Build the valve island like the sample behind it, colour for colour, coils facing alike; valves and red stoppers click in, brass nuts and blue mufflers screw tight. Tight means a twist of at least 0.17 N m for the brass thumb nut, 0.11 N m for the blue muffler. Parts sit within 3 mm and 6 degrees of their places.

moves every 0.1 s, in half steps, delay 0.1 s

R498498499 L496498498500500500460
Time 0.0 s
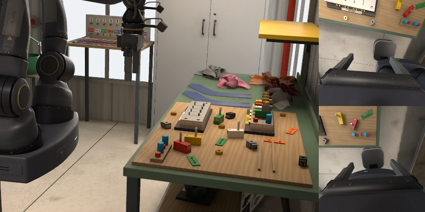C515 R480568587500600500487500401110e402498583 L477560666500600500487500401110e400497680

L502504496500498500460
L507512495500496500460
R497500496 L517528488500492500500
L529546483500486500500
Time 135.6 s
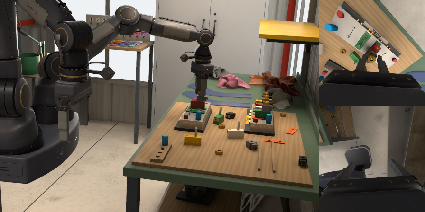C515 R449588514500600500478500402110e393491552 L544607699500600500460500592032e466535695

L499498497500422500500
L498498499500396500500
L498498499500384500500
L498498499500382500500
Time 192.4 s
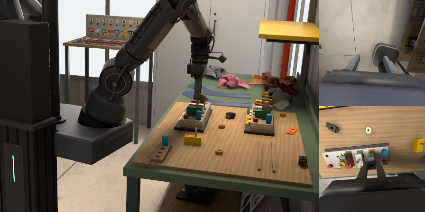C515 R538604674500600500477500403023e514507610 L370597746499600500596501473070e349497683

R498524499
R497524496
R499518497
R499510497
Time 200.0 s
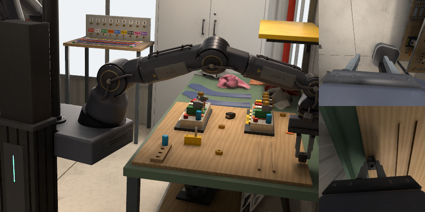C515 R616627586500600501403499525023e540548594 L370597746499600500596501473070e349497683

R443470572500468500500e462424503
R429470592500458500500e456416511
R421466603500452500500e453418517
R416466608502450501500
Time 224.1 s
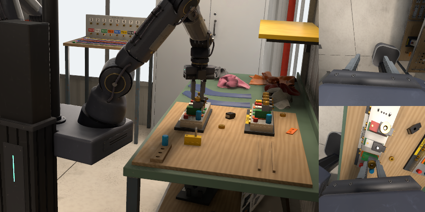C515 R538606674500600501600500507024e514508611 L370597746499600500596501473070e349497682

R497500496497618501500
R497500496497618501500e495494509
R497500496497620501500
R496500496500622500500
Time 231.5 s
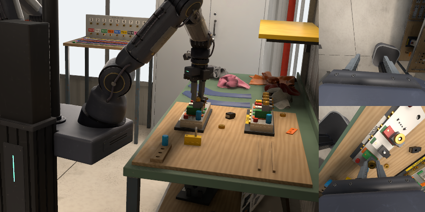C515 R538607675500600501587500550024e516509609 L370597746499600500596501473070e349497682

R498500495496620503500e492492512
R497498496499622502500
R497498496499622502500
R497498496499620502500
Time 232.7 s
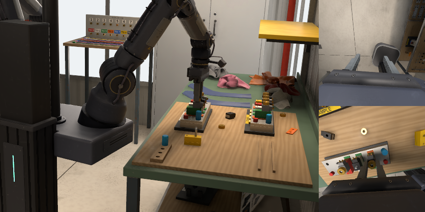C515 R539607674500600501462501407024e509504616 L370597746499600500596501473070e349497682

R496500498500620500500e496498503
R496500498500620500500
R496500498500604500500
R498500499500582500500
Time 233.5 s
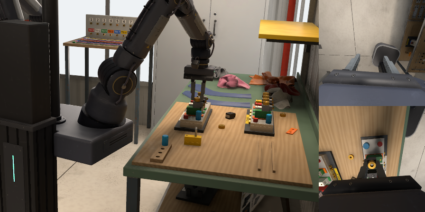C515 R538607674499600500402499521024e508503618 L370597746499600500596501473070e349497682

R498500499501500498510
R498500499501500498509
hold
hold
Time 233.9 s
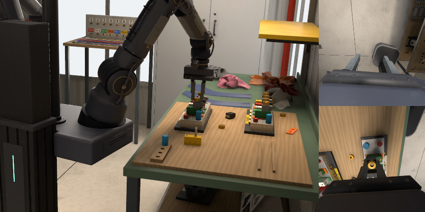C515 R538607674500600500402500521024e507503618 L370597746499600500596501473070e349497682

hold
R499498497
R499498497500496500500
R499498497500478500500
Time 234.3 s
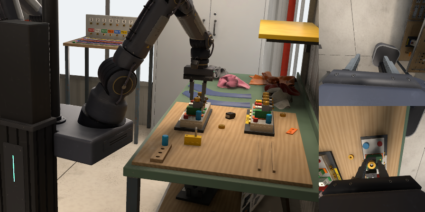C515 R538607674500600500402500521033e507503618 L370597746499600500596501473070e349497682

R499498497500452500500
R499498497500420500500
R499498497500396500500
R499498497500386500500e512506490
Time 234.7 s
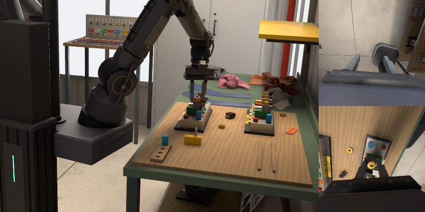C515 R538607674500600500402500478033e508503618 L370597746499600500596501473070e349497682

R498500499500382500500
R499500497502382501500
R498498499502380501500
R499498497501380498500
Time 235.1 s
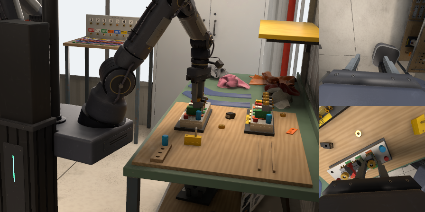C515 R538607674499600500452500413033e510504616 L370597746499600500596501473070e349497683

R501498498501380498500
R499498497500380500500e511510488
R498498499500380500500
R499500497501378498500
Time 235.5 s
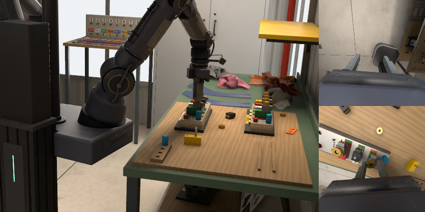C515 R538607674499600500534500406033e511505615 L370597746499600500596501473070e349497683

R498498499501378498500
R499498497500380500500
R498498499500380500500e517512488
R499500497500382500500
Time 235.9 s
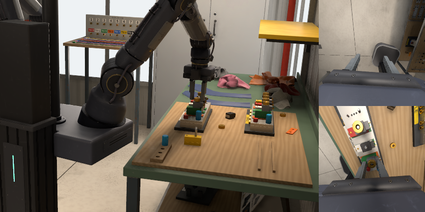C515 R538607674499600500594501465033e513507613 L370597746499600500596501473070e349497682

R499500497501380498500
R499498497501382498500
R498498499501378498500e517518484
R498500499500380500500
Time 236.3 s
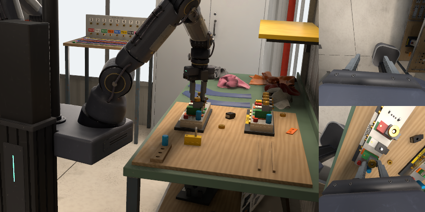C515 R538607674500600500588500548033e515509610 L370597746499600500596501473070e349497683

R499500497500380500500
R499498497501382498500
R498498499501378498500e523524480
R498498499500378500500
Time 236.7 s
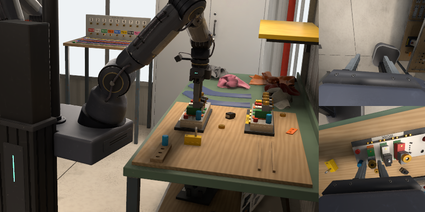C515 R538607674500600500521500598033e519513607 L370597746499600500596501473070e349497682

R501500498500378500500
R499500497501380498500e526532480
R499498497501386498500
R498498499500408500500
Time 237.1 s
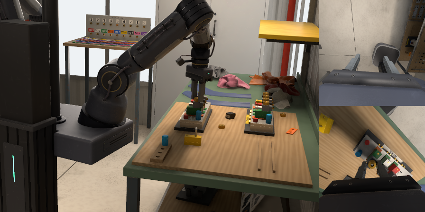C515 R538607674500600500438500579033e525519603 L370597746499600500596501473070e349497683

R498498499500434500483
R498498499500464500500
hold
hold
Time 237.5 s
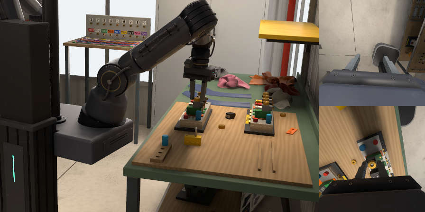C515 R538607674500600500412500548033e528523600 L370597746499600500596501473070e349497683

R499500497
hold
R499500497500504500500
R499500497500522500500
R499500497500548500500
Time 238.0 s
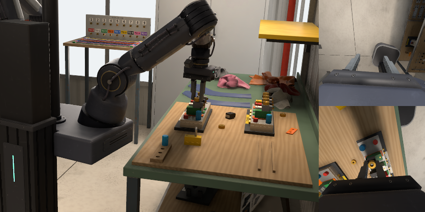C515 R538607674499600500413499549022e528523600 L370597746499600500596501473070e349497683

R499500497500580500500e484480510
R499500497500606500500
R499500497498618499500
R499500497498620499500
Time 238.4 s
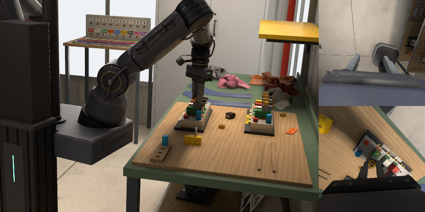C515 R538607674499600501447499585022e525519602 L370597746499600500596501473070e349497683

R499500497497620501500e478474520
R500500496499622502500
R500500496497620501500
R500500496497620501500
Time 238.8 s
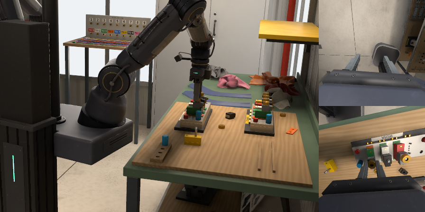C515 R538607674499600501540499592022e519513606 L370597746499600500596501473070e349497682

R500500496497620501500e487486516
R498500495497622501500
R498500495499622502500
R498500495499618502500
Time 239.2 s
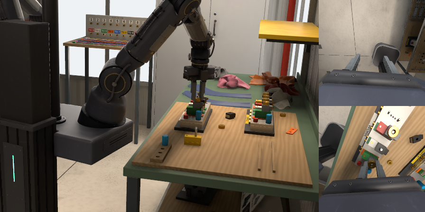C515 R538607674500600501596500529022e516509610 L370597746499600500596501473070e349497682

R497500496497620501500e492492512
R499500497497620501500
R499500497497620501500
R497500496500618500500
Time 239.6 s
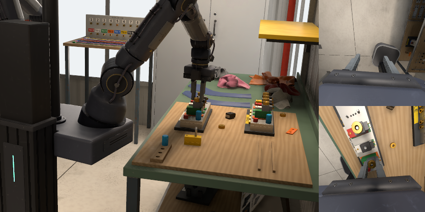C515 R538607674499600501584501446022e513507612 L370597746499600500596501473070e349497682

R497500496498620499500
R497500496498618499500
R497500496497620501500e496498507
R497500496499618502500
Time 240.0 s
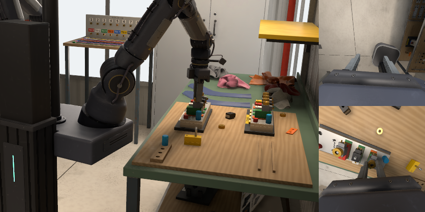C515 R539607674500600501514501401022e511505615 L370597746499600500596501473070e349497682

R497500496499620502500
R496500498497622501500
R496500498497622501500
R496500498498620499500
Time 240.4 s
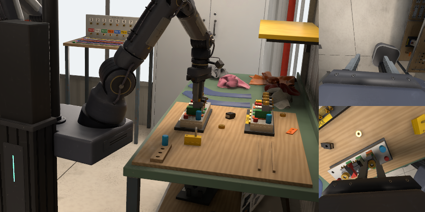C515 R539607674499600500434500425022e509504616 L370597746499600500596501473070e349497682

R496500498500618500500e498498504
R496500498500614500500
R498500499500596500500
R498500499500570500500
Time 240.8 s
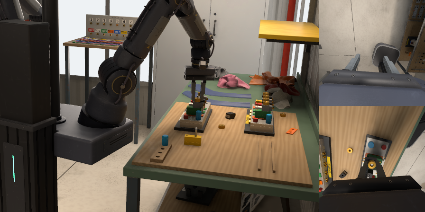C515 R538607674500600501400500498022e508503617 L370597746499600500596501473070e349497682

R498500499500538500500
hold
hold
hold
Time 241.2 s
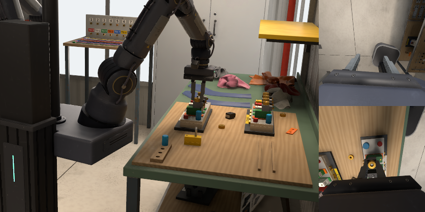C515 R538607674499600500402499521022e508503618 L370597746499600500596501473070e349497682

R498500499500500500510
hold
hold
hold
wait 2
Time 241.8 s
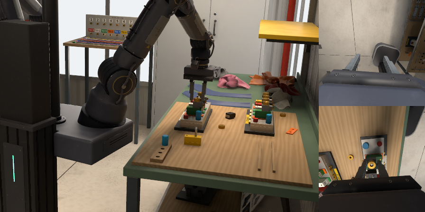C515 R538607674499600500402499521032e508503618 L370597746499600500596501473070e349497682

R499498497501488498500
R499498497501466498500
R499498497500436500500
R499498497500408500500
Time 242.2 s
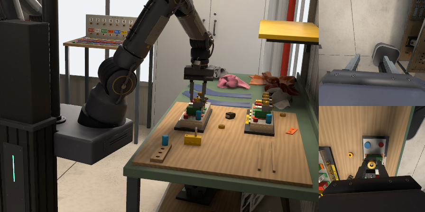C515 R538607674500600501400500505032e508503618 L370597746499600500596501473070e349497682

R499500497500392500500
R499500497501382498500e509506491
R499498497501384498500
R499498497500384500500
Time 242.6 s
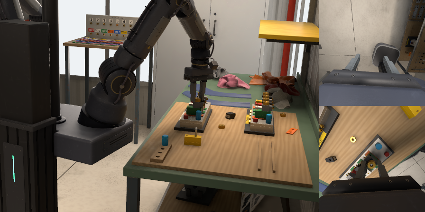C515 R538607674500600500426500433032e509503617 L370597746499600500596501473070e349497682

R498498499500382500500
R500500500500380500500
R499498497501380498500e511508488
R499498497501382498500
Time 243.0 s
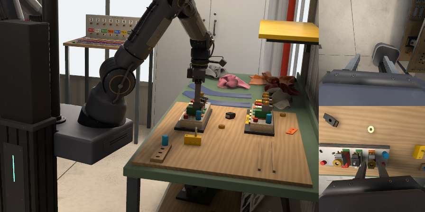C515 R538607674499600500490500400032e510504616 L370597746499600500596501473070e349497683

R499498497500380500500
R498500499500382500500
R498500499500382500500
R499498497500384500500e511510488
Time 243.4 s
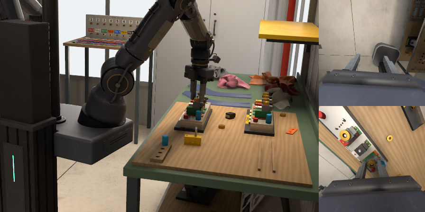C515 R538607674500600500575501434032e512506614 L370597746499600500596501473070e349497683

R499498497501382498500
R499498497501380498500
R498498499500380500500e515512488
R498498499500380500500
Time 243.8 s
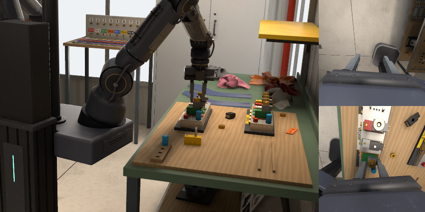C515 R538607674500600500599500513032e514508611 L370597746499600500596501473070e349497682

R499500497501382498500
R499500497501382498500e518518482
R498498499500398500500
R501498498500420500500
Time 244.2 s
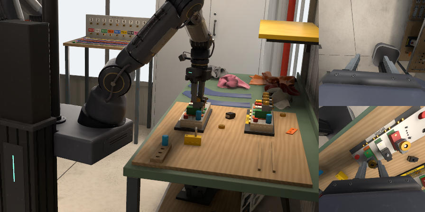C515 R538607674500600500557500582032e518511608 L370597746499600500596501473070e349497683

R499498497500448500484
R499500497500476500500
R498500499
hold
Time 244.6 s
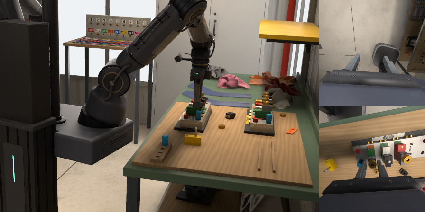C515 R538607674499600500528500596025e520513607 L370597746499600500596501473070e349497683

hold
hold
R497498496500512500493
R497498496500534500504
R496498498500562500500
